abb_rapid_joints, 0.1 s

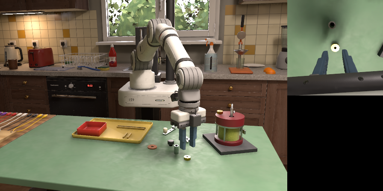R joints -22 61 58 0 62 -17, 718 267 58, 0 -1 -100, -63 77 -1, 30. Torso joints 535. Base. Camera 1568 271 438, -96 -17 -24, -17 99 -2
MoveAbsJ [-22.3,61.0,57.7,-0.5,61.5,-16.8], vmax, fine, tool0;
g_MoveTo 29.7;
Set_torso [535.4];
Set_base [0.0,0.0,0.0];

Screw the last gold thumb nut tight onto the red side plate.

MoveAbsJ [-22.2,61.8,57.8,-0.5,60.7,-16.8], vmax, fine, tool0;
Set_base [0.1,0.0,0.0];
